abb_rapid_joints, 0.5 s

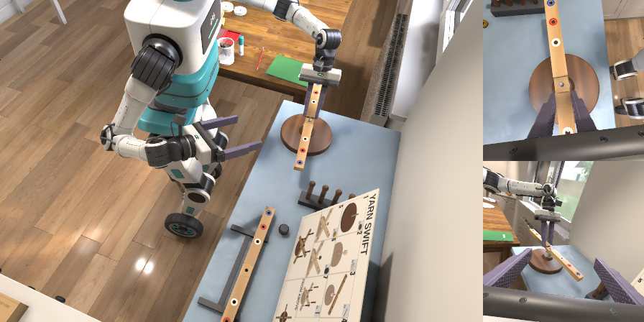R joints -33 7 57 144 -73 79 -63, 309 -264 1049, 75 64 -19, 66 -72 19, 128. L joints 68 18 -67 83 -101 84 -34, 497 -19 919, -1 -36 -93, -100 5 0, 30. Torso joints 384. Base. Camera 437 -902 1810, -12 57 -81, 98 22 1
T_ROB_R: MoveAbsJ [-32.8,7.2,57.3,143.9,-73.3,78.6,-63.1], vmax, fine, tool0;
T_ROB_R: g_MoveTo 128.0;
T_ROB_L: MoveAbsJ [68.4,17.6,-67.4,83.0,-101.2,84.2,-33.5], vmax, fine, tool0;
T_ROB_L: g_MoveTo 29.6;
Set_torso [383.5];
Set_base [0.0,0.0,0.0];

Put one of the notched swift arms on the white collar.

T_ROB_L: MoveAbsJ [67.6,17.7,-67.8,82.9,-101.7,83.4,-33.9], vmax, fine, tool0;
T_ROB_L: g_MoveTo 1.2;
Set_base [-0.1,0.0,0.0];
